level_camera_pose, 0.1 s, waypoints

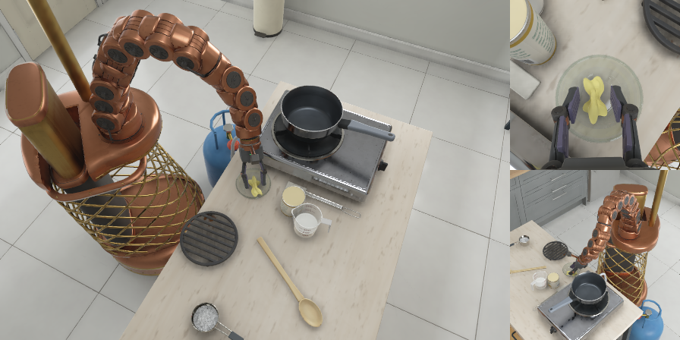R 3 1043 626, 11 84 -53, -98 -1 -21, 44. Camera 1085, 0 84 54, 100 0 0
R501761406511584447402499479044

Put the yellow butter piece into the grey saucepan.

R501764406512584447403500478015
